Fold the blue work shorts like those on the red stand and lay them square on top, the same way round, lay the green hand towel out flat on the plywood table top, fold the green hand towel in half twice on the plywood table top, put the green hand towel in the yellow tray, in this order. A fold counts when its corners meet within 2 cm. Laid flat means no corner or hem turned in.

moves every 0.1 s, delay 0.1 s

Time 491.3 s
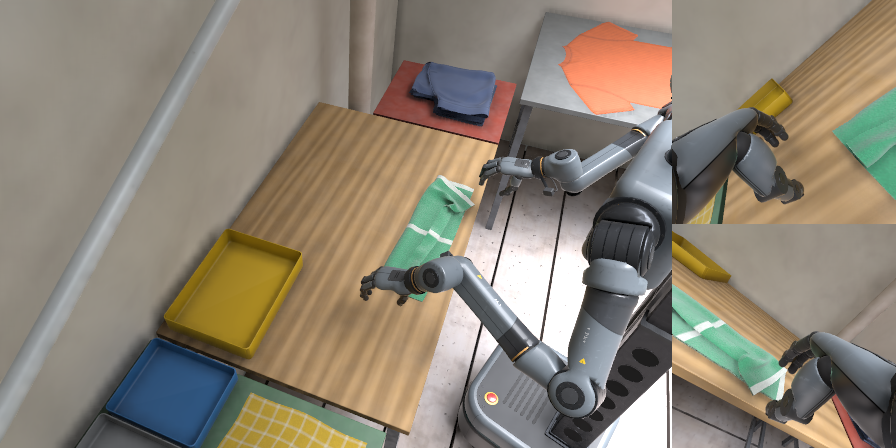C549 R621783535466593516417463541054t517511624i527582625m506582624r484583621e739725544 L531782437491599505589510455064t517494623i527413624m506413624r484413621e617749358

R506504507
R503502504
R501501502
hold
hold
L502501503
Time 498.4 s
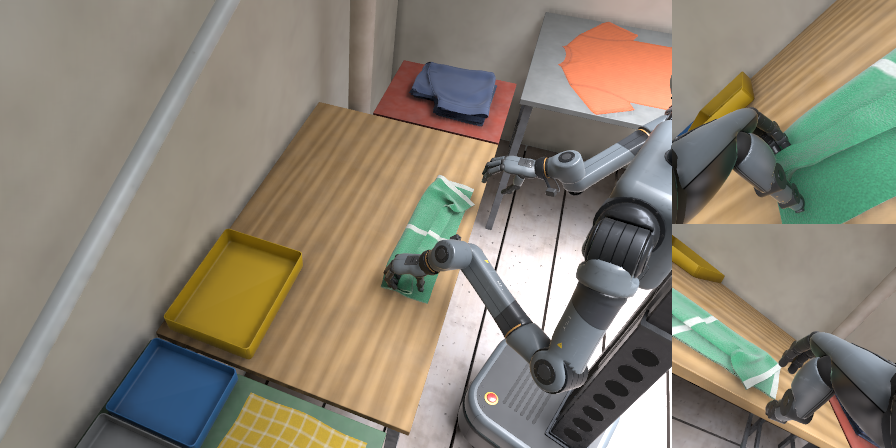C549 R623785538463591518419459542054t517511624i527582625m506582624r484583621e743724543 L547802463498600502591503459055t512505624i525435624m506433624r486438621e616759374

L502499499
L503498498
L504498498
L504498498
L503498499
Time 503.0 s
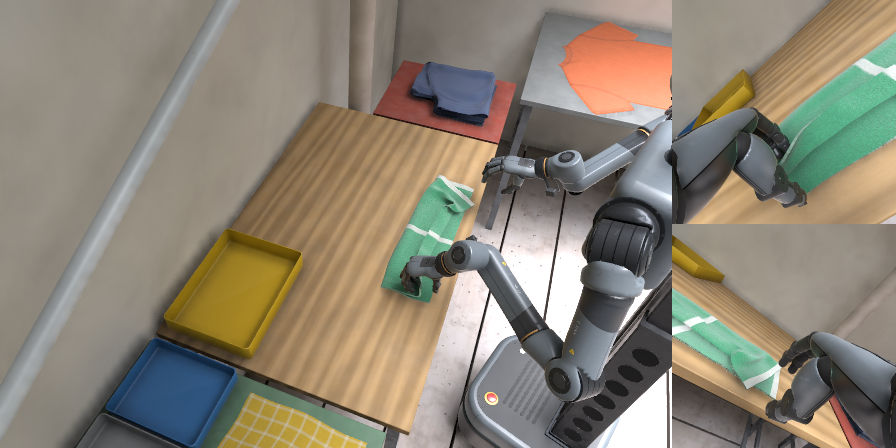C549 R623785538463591518419459542054t517511624i527582625m506582624r484583621e743724543 L557799458499600500591501459046t517501624i525440625m506438625r487445621e622758369

Lt500496500i499506500m500506500r500505500
Lt500495500i499506500m500506500
Lt500494500i499506500m500506500
Lt500492500i499506499m500506500
Lt500489500m500506500
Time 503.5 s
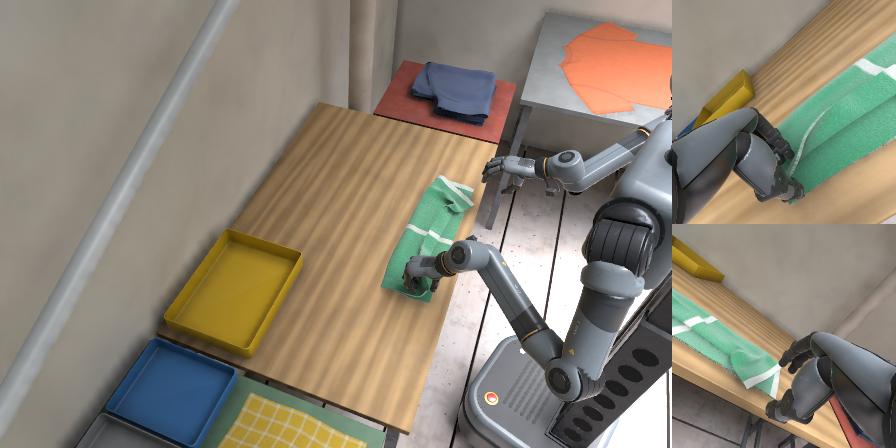C549 R623785538463591518419459542054t517511624i527582625m506582624r484583621e743724542 L557799458499600500591501459030t517494624i524448625m506447625r487452621e622758369

Lt500486500m500504499
Lt500487500
Lt500488500
Lt500489500
Lt500490499
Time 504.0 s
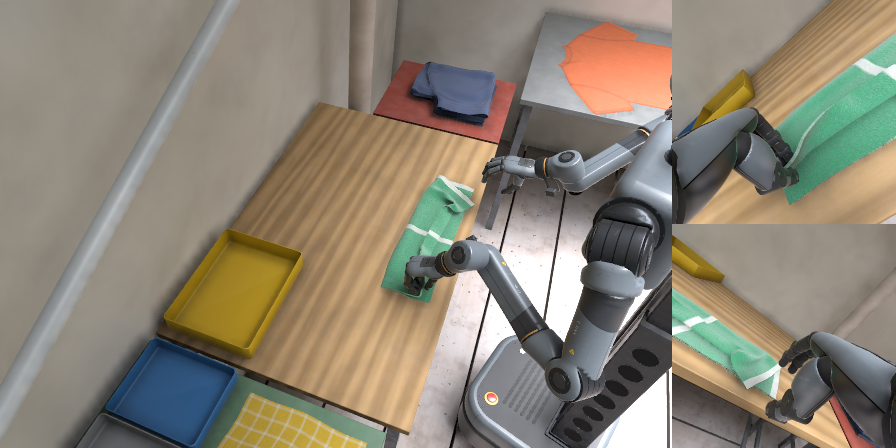C549 R623785538463591518419459542054t517511624i527582625m506582624r484583621e743724542 L557799458499600500591500459007t517476624i523453624m506453624r487452621e622758369

Lt500491499
Lt500491499i500499500
Lt501492498i500502499m500502499
Lt502482495i499508497m500505498
Lt503473490i499515494m500508496
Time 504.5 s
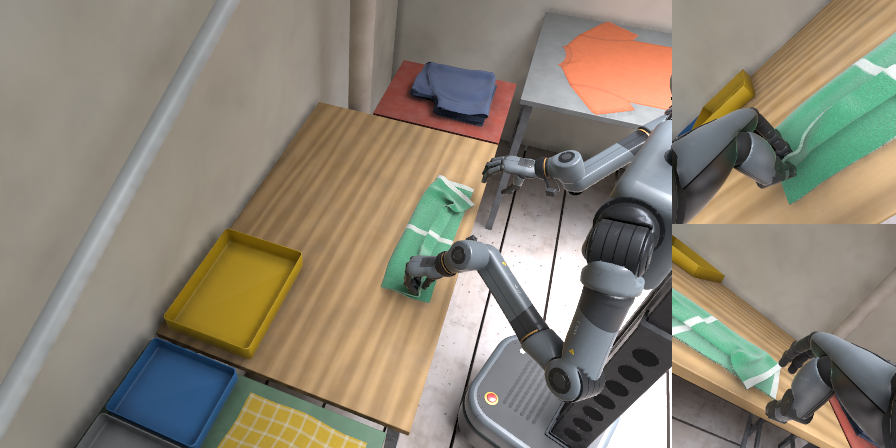C549 R623785538463591518419459542054t517511624i527582625m506582624r484583621e743724542 L557799458499600500591501459002t517469624i524450625m506451625r487452621e622758369

Lt503471488i499516493m500509495
Lt503470488i499515493
hold
Li499515493
hold
hold
Lt503470488
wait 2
R499503499500500501500
R498506499501500502500
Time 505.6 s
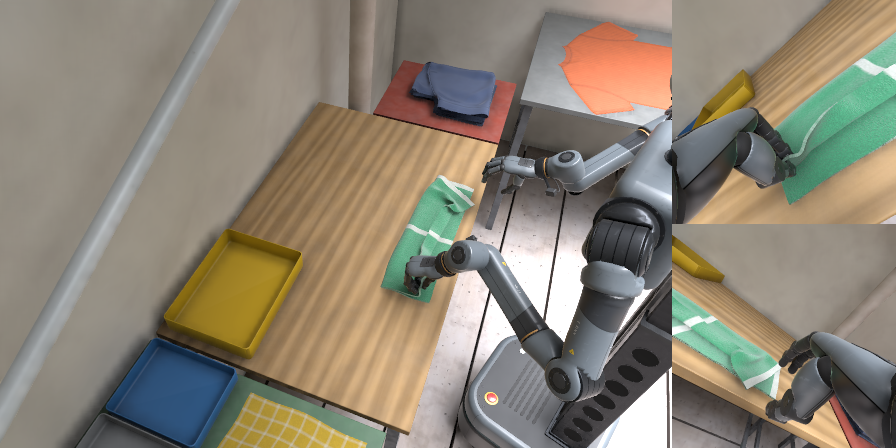C549 R623785538463591518419459542054t517511624i527582625m506582624r484583621e743724542 L557799458499600500591500459000t517469624i524452624m506451625r487452621e622758369

R497509498502499503500
R496512498502499504500
R495515498502499505500
R495516498503499505500
R496517498503499505500
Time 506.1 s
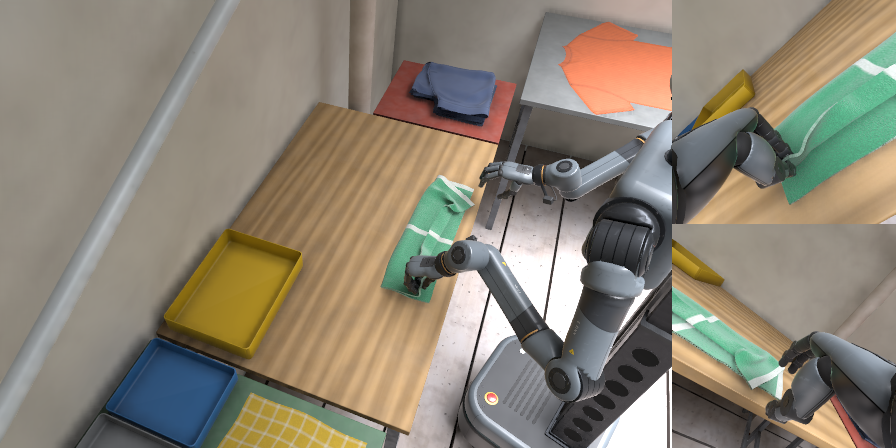C549 R621790537458588520421453540054t517511624i527582625m506582624r484583621e742731538 L557799458499600500591500459000t517469624i524452624m506451625r487452621e622758369

R496518498502499505500
R496518498502499505500e496513492
R496517499503499506500e494511494
R496517500503499506500
R497518500502499506500
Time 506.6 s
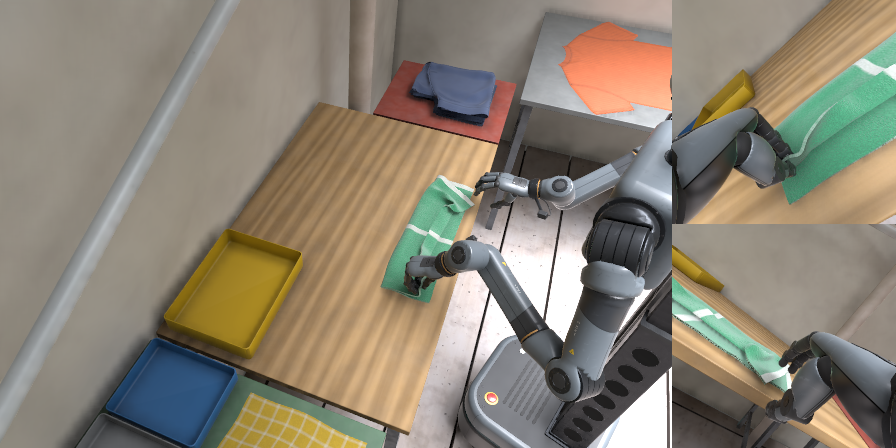C549 R618799536449582524426443535054t517511624i527582625m506582624r484583621e740738533 L557799458499600500591501459000t517469624i524452624m506451625r487452621e622758369

R498517500502499505500
R498515500502499504500
R499511500501499503500
R500507500
R500504500
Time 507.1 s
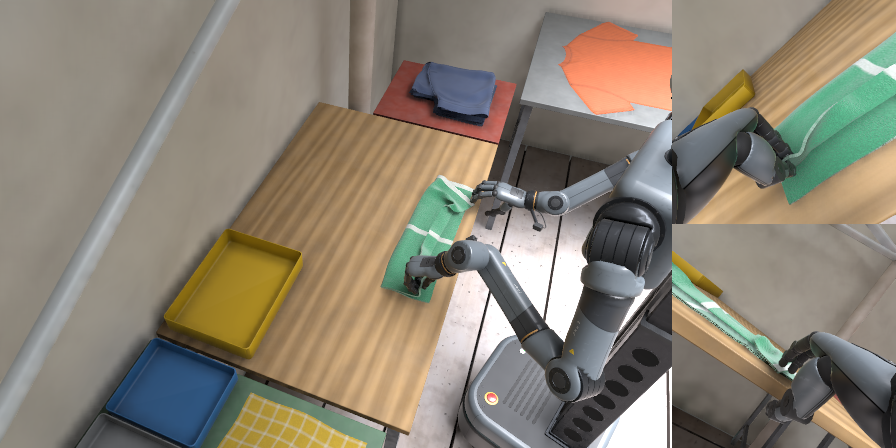C549 R617807536441576527430436532054t517511624i527582625m506582624r484583621e736742532 L557799458499600500591500459000t517469624i524452624m506451625r487452621e622758369

hold
hold
hold
R501500500
R501501500
R500502500
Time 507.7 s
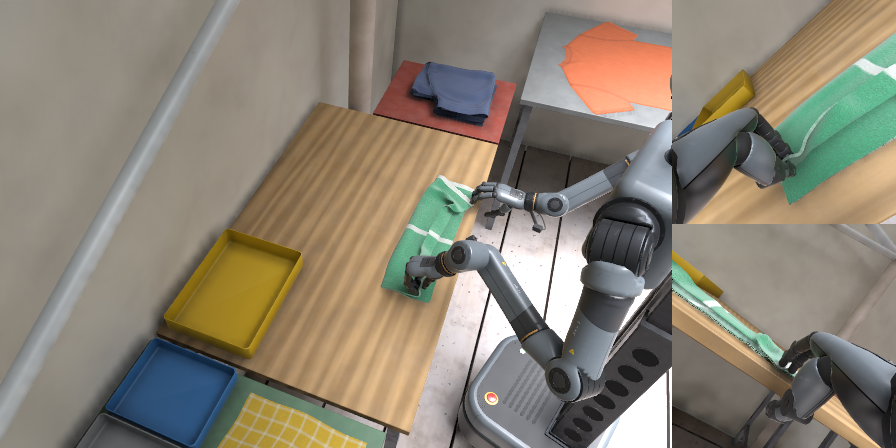C549 R617808536441576526430436532054t517511624i527582625m506582624r484583621e736743532 L557799458499600500591500459000t517469624i524452624m506451625r487452621e622758369

R500502500500500499500
hold
R501501500
hold
R500501500
hold
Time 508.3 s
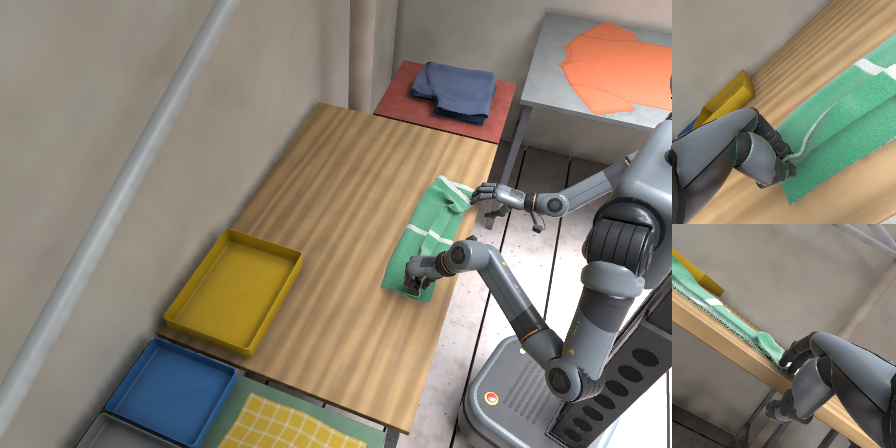C549 R617809536442577526430436532054t517511624i527582625m506582624r484583621e736743532 L557799458499600500591501459000t517469624i524452624m506451625r487452621e622758369

hold
R501500501
R502500502
R503500503
R504500504i500499499
R505500505
R505500505i500499500
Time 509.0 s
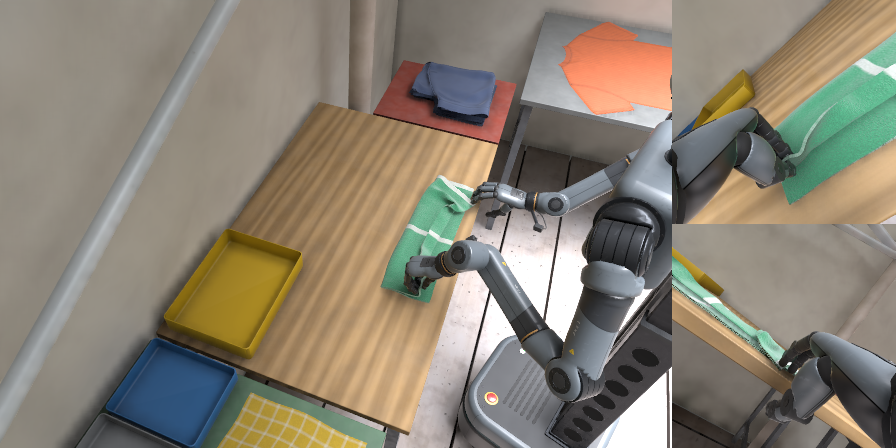C549 R618809537442577526430436532054t517511624i527582625m506582624r484583621e737742533 L557799458499600500591500459000t517469624i524452624m506451625r487452621e622758369

R505500506500500501500
R505500506
R505500506
R505500506
R505500506
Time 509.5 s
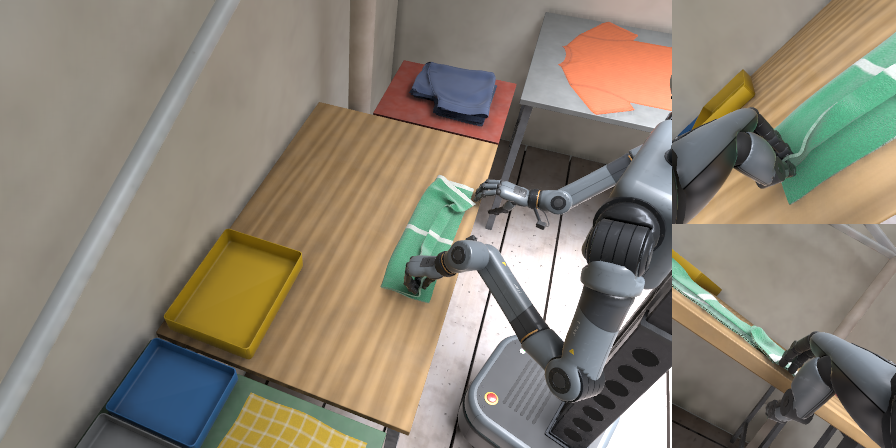C549 R621809540441576526430436532054t517511624i527581625m506582624r484583621e738739534 L557799458499600500591500459000t517469624i524452624m506451625r487452621e622758369

R505500505
R505500505
R505500506
R505500506
R504500505
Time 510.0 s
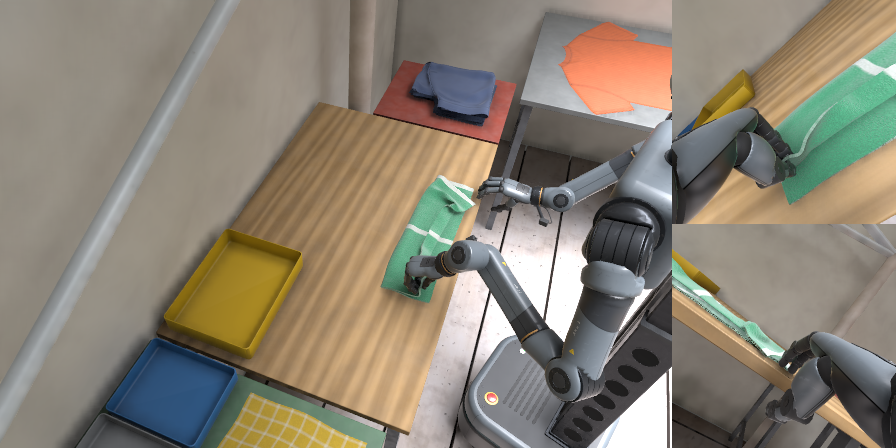C549 R624809544441576526430436532054t517511624i527581625m506582624r484583621e739737536 L557799458499600500591501459000t517469624i524452624m506451625r487452621e622758369

R503500503
R502500502
R501500501
R501500501
hold
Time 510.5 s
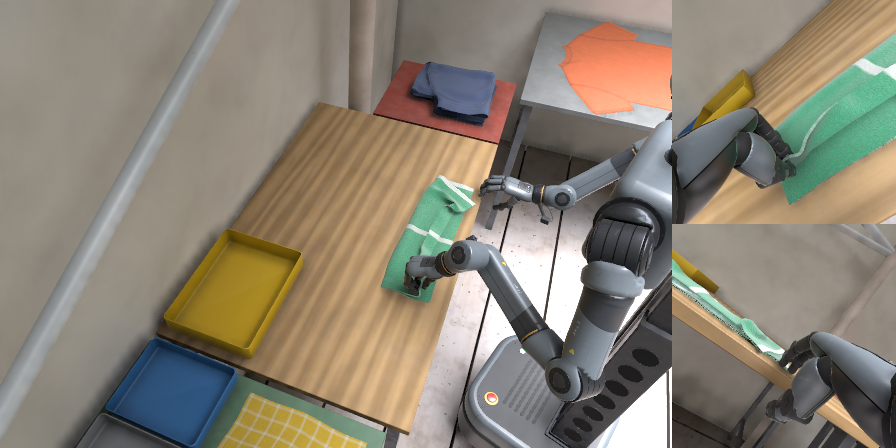C549 R625809545441576526430436532054t517511624i527581625m506582624r484583621e739736537 L557799458499600500591500459000t517469624i524452624m506451625r487452621e622758369

hold
R499498499502500499500
R498496498503500498500
R496495497505500497500
R495494496506500497500
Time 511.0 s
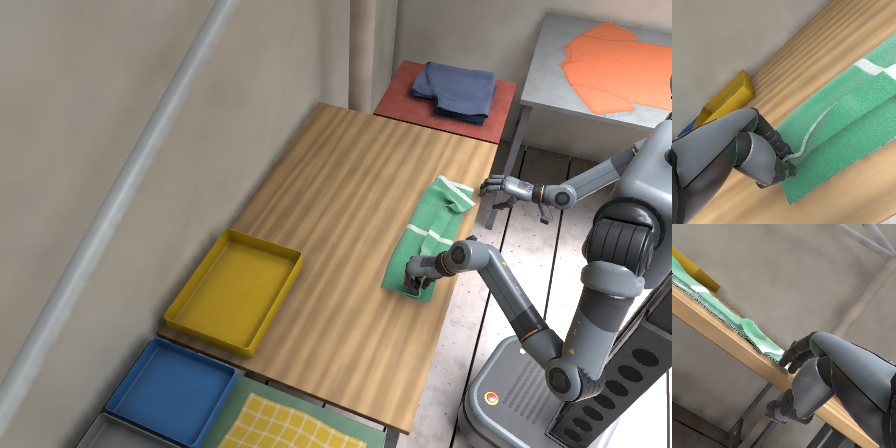C549 R625808545442577528429436530054t517511624i527581625m506582624r484583621e740736536 L557799458499600500591500459000t517469624i524452624m506451625r487452621e622758369

R494494495508500497500
R493495494508500496500
R492497493505501497500
R492498492
R492499491
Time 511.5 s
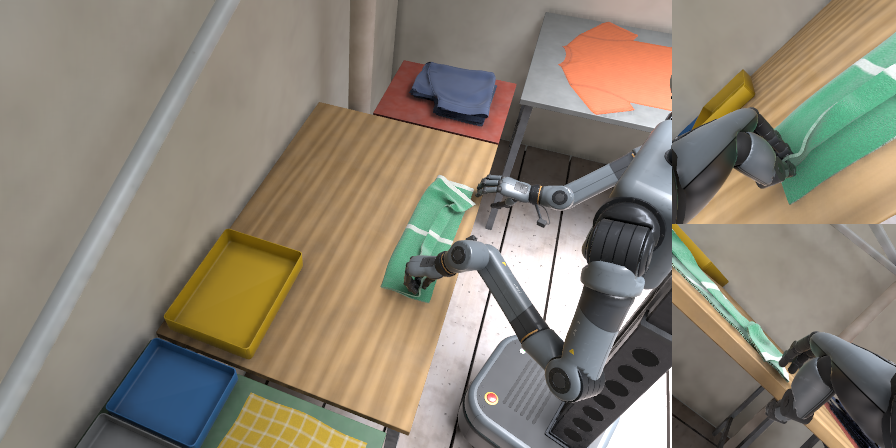C549 R622806543447576537425437523054t517511624i527581625m506582624r484583621e740739533 L557799458499600500591500459000t517469624i524452624m506451625r487452621e622758369

R493500491
R493500491
R493500492
R493502493
R495505495
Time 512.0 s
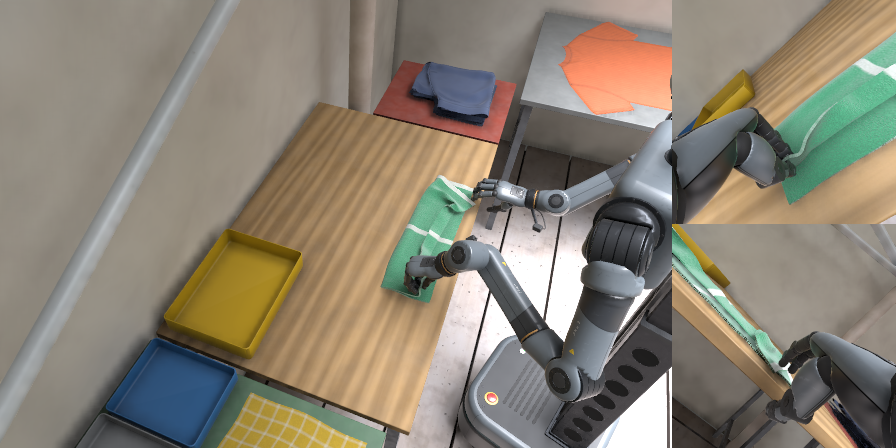C549 R618806538448576538425437523054t517511624i527581625m506582624r484583621e738743530 L557799458499600500591501459000t517469624i524452624m506451625r487452621e622758369

R497505496
R499504498
hold
R500501500
hold
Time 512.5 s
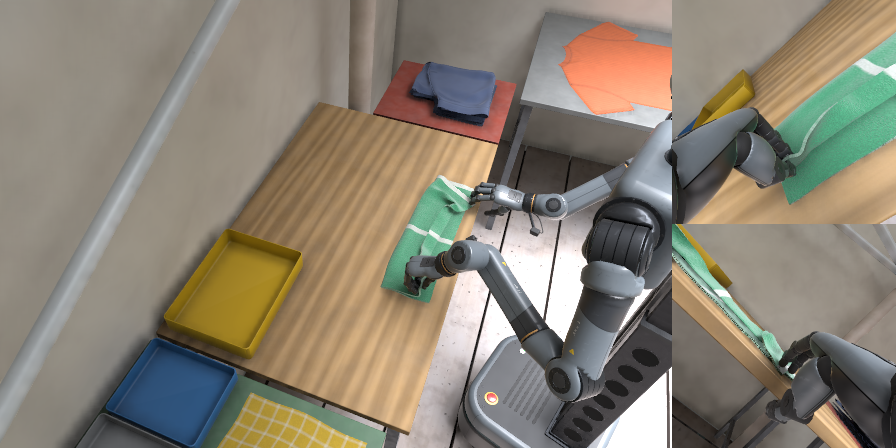C549 R616808536448576538425437523054t517511624i527581625m506582624r484583621e736745529 L557799458499600500591501459000t517469624i524452624m506451625r487452621e622758369

hold
hold
hold
R500501500
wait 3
R500501500
hold
hold
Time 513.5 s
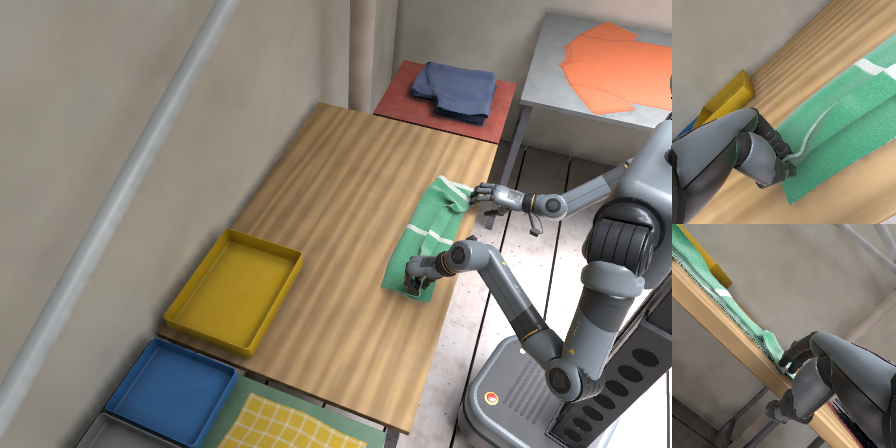C549 R616808536447576538425437523054t517511624i527581625m506582624r484583621e736745529 L557799458499600500591501459000t517469624i524452624m506451625r487452621e622758369

hold
R500501500i500501500
R500502500
R500502500
R499502500
Ri500499500
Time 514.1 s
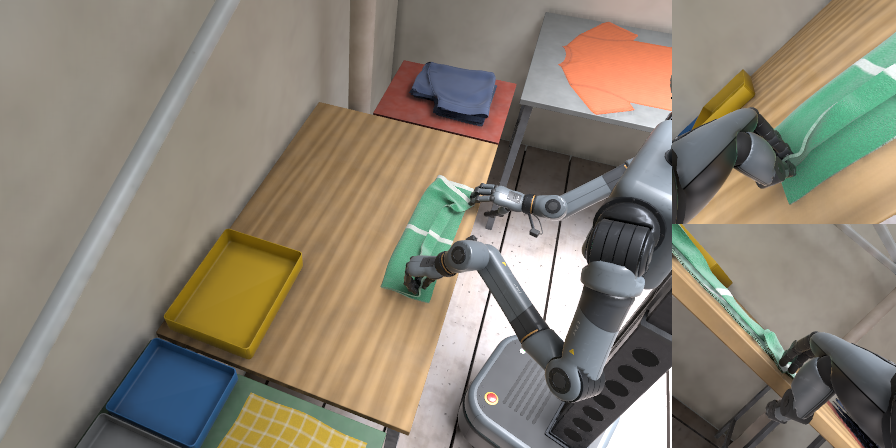C549 R616809536447576538426437523054t517511624i527583625m506582624r484583621e735746529 L557799458499600500591501459000t517469624i524452624m506451625r487452621e622758369

R500501500
hold
hold
R500501500i500498500
hold
Ri500497500
R500501500
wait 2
R501501501i500496500
R502501501
R503501502
R504501503
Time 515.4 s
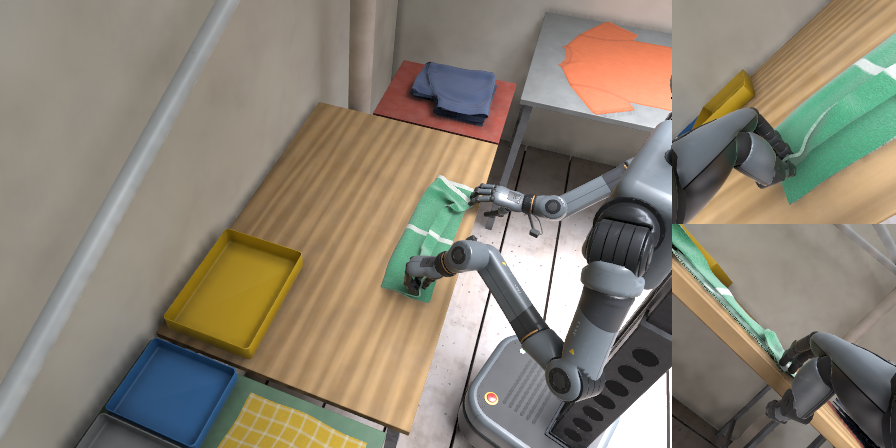C549 R616809537447576538426437523055t517511624i527583625m506582624r484583621e735745529 L557799458499600500591501459000t517469624i524452624m506451625r487452621e622758369

R505501503i500495500
R505501503
R504501503
R504501503
R504501503
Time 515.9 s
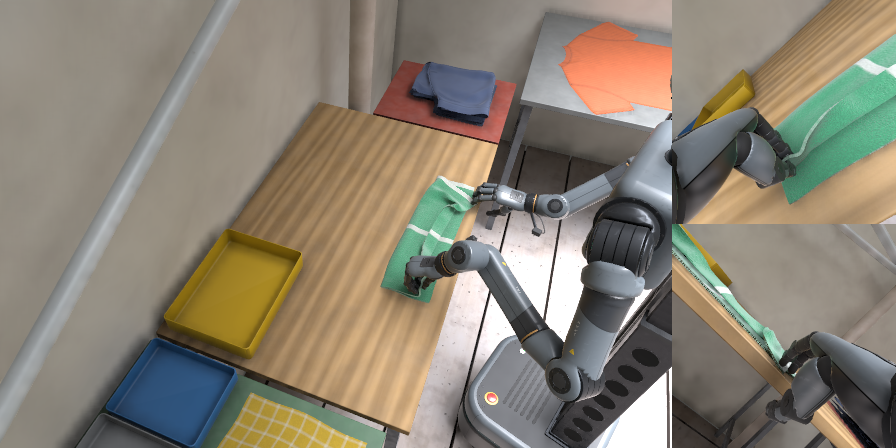C549 R618809538447576538426437523054t517511624i527583625m506582624r484583621e737744530 L557799458499600500591501459000t517469624i524452624m506451625r487452621e622758369

R504501503
R504501503
Ri500495500
hold
hold
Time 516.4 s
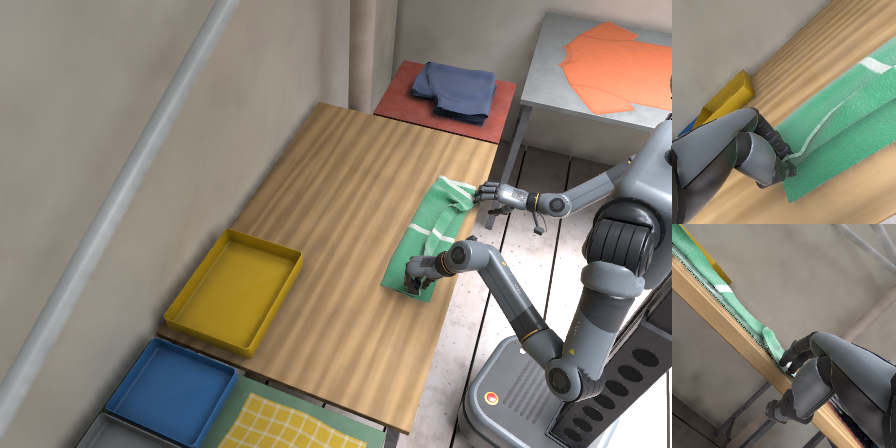C549 R620809539447576538426437523054t517511624i527582625m506582624r484583621e738743531 L557799458499600500591501459000t517469624i524452624m506451625r487452621e622758369

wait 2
R501502502
R502501504
R503501505
R504501505
R504502505
R503501505
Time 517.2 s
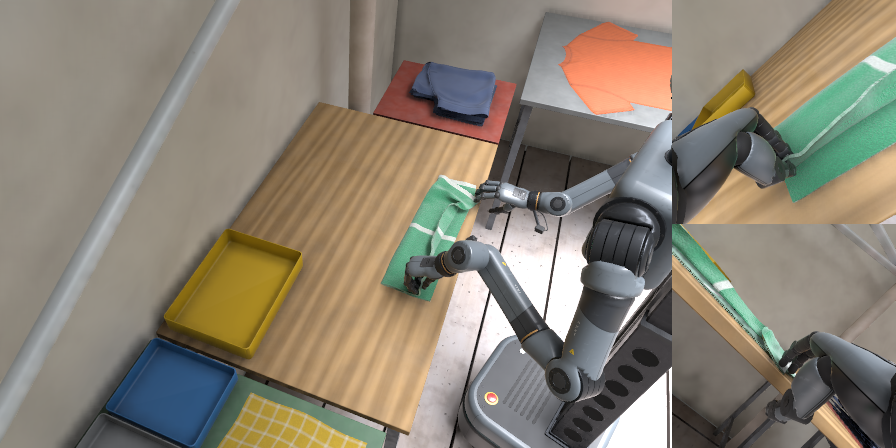C549 R621809540447576538426437523054t517511624i527582625m506582624r484583621e738742531 L557799458499600500591501459000t517469624i524452624m506451625r487452621e622758369

R503501506
R503501506
R503502505
R503501505
R503501505
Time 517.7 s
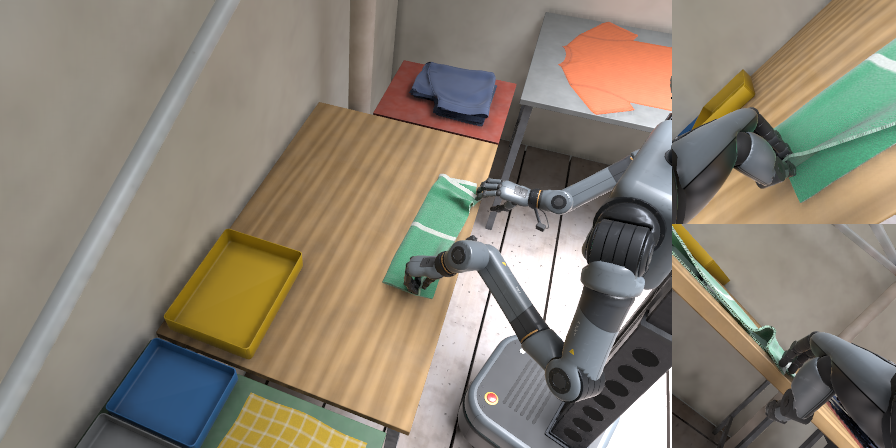C549 R622809542447576538426437523054t517511624i527581625m506582624r484583621e739740533 L557799458499600500591501459000t517469624i524452624m506451625r487452621e622758369

R503501505
R503501505500500500500i500497500
R503501505
R503502505
R503501505
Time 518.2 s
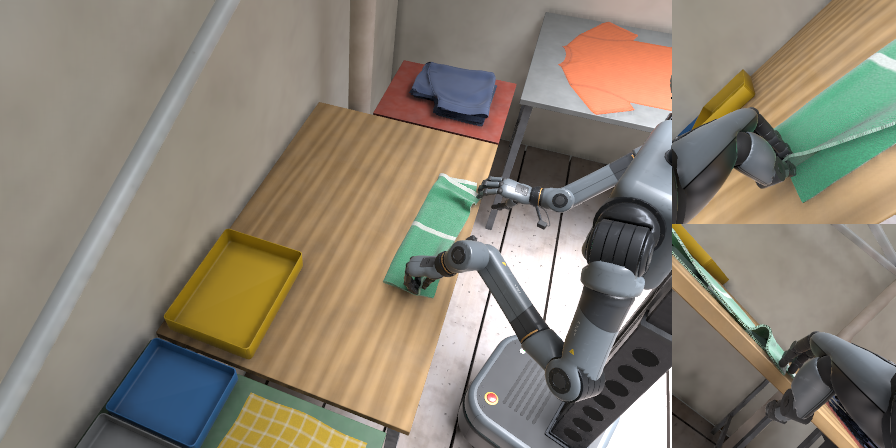C549 R624809545447576538426437523054t517511624i527581625m506582624r484583621e739739534 L557799458499600500591501459000t517469624i524452624m506451625r487452621e622758369

R503501505
R503501505
R503501505i500498500
R503501505
R502501504
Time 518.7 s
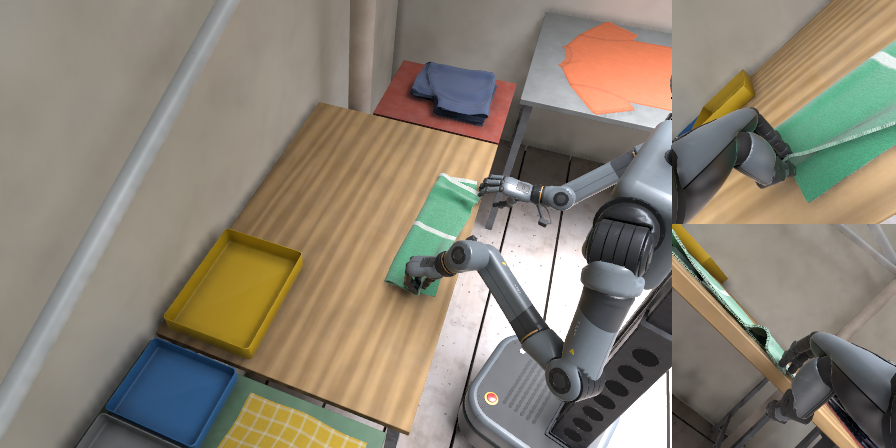C549 R625809547447576538426437523054t517511624i527581625m506582624r484583621e740737535 L557799458499600500591501459000t517469624i524452624m506451625r487452621e622758369

hold
hold
R500498501
R500496501
R500494500
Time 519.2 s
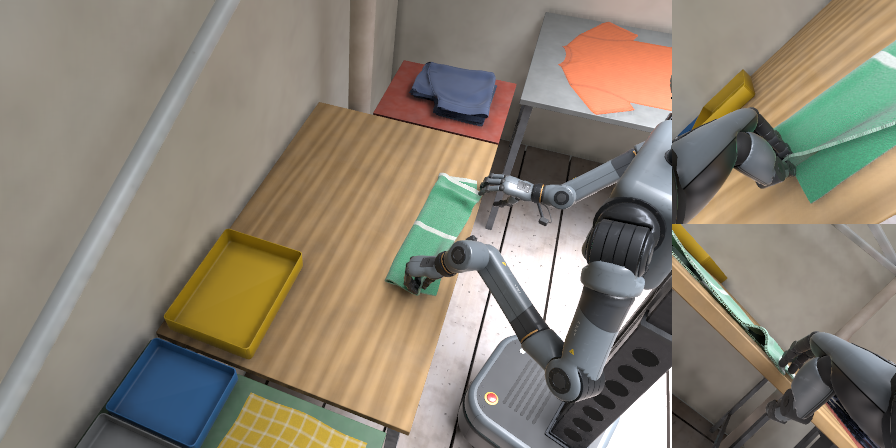C549 R626809548447576538426437523053t517511624i527581625m506582624r484583621e740737535 L557799458499600500591501459000t517469624i524452624m506451625r487452621e622758369

R499491499i500499499
R499489498499500501500i500501500
R498489497497500502500i500502500
R496490495496500503500i500502500
R494492493496500503500
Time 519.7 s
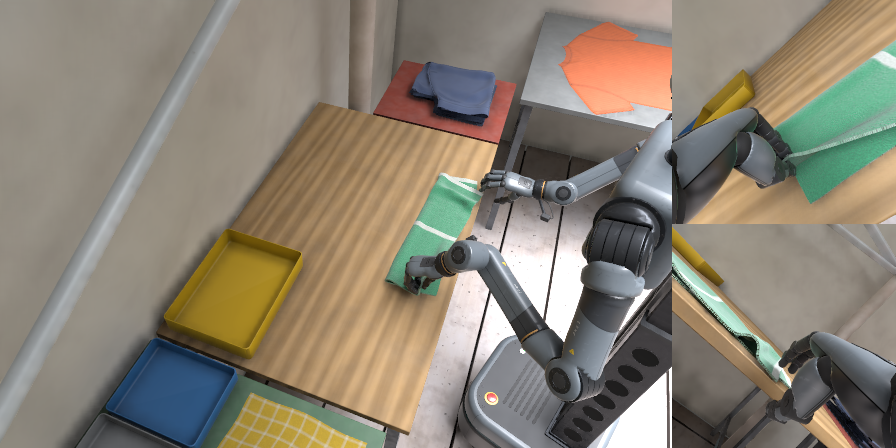C549 R625804547446576535427436525053t517511624i527581625m506582624r484583621e742735535 L557799458499600500591501459000t517469624i524452624m506451625r487452621e622758369

R494494492496501503500i500501500
R493495491496501503500
R493496491497500503500
R493497491497500503500
R493498491
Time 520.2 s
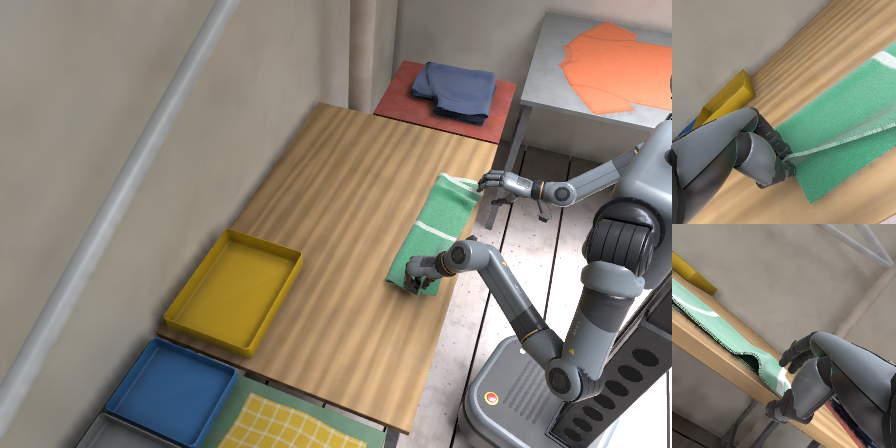C549 R621801542442575531431434529054t517511624i527582625m506582624r484583621e741736534 L557799458499600500591501459000t517469624i524452624m506451625r487452621e622758369

R494499492498500502500
R495500494
R496500496499500501500
hold
R500500499
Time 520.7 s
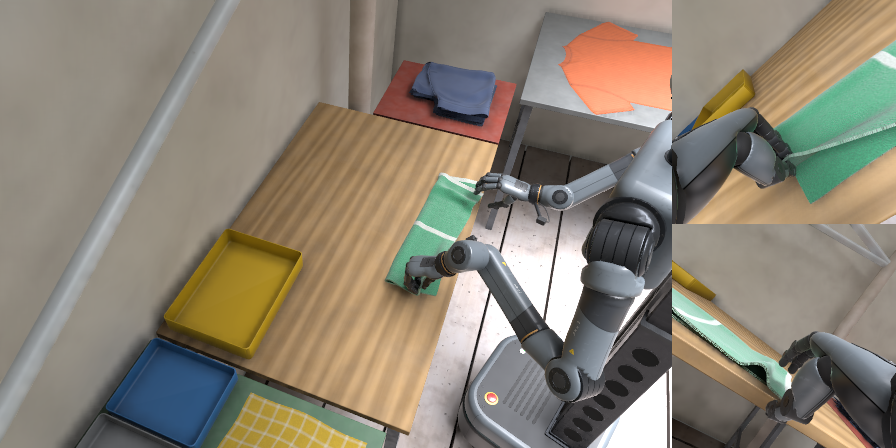C549 R618800539440574529433433532054t517511624i527582625m506582624r484583621e740739533 L557799458499600500591501459000t517469624i524452624m506451625r487452621e622758369

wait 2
R500499499
R499498498500500501500
R498497496
R497497495501500502500
R497496495501500503500
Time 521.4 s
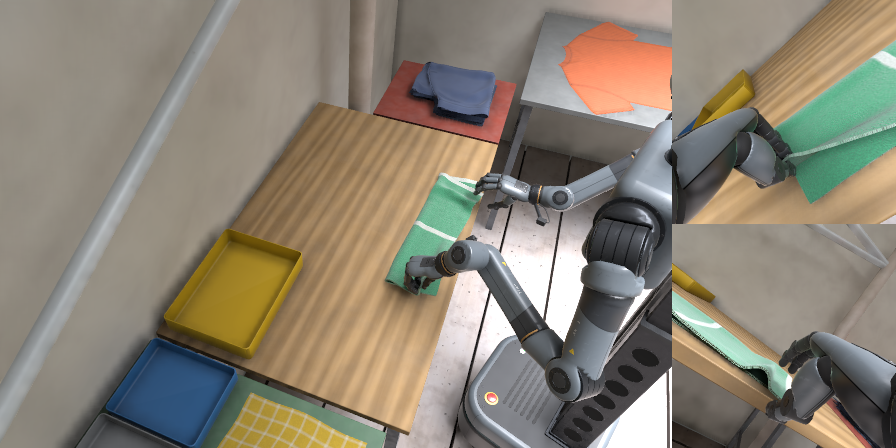C549 R618799537439574529433432531054t517511624i527582625m506582624r484583621e740740532 L557799458499600500591500459000t517469624i524452624m506451625r487452621e622758369

R496496494501500503500
R495496494501500503500
R494496494501500503500
R494497495501500503500
R494497495502500503500
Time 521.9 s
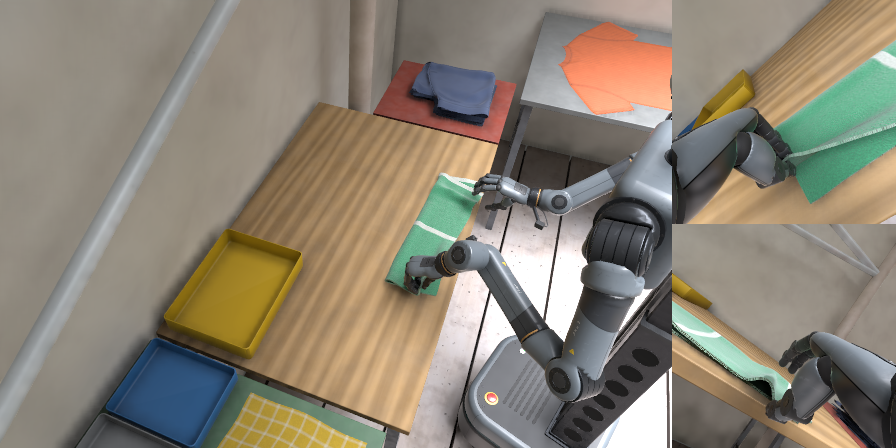C549 R615797534435569530437428530054t517511624i527582625m506582624r484583621e738742531 L557799458499600500591501459000t517469624i524452624m506451625r487452621e622758369

R493498496
R492499498500500501500
R492499499500500501500
R492500500
R492500502
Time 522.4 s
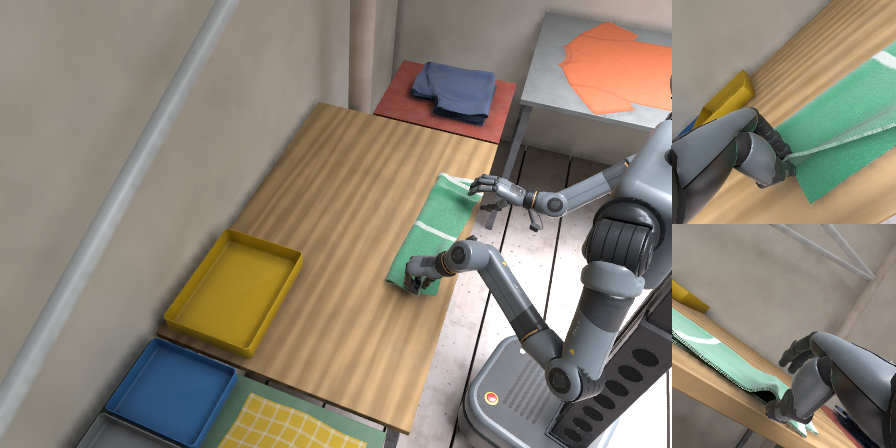C549 R611796533433567532440426529054t517511624i527582625m506582624r484583621e736745530 L557799458499600500591501459000t517469624i524452624m506451625r487452621e622758369

R492500503
R492500503
R492499504
R492499504
R492500504
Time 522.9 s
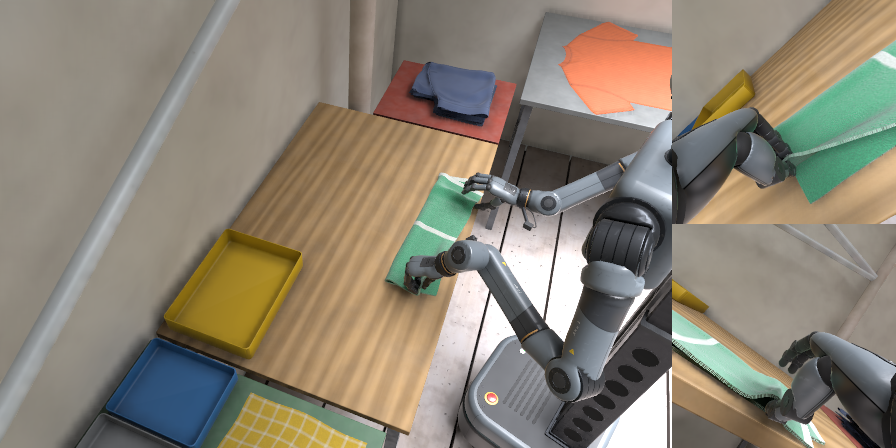C549 R606796535433567532440426529054t517511624i527582625m506582624r484583621e732746530 L557799458499600500591501459000t517469624i524452624m506451625r487452621e622758369

R492500504
R492499504
R493499504
R495500504
R496500503
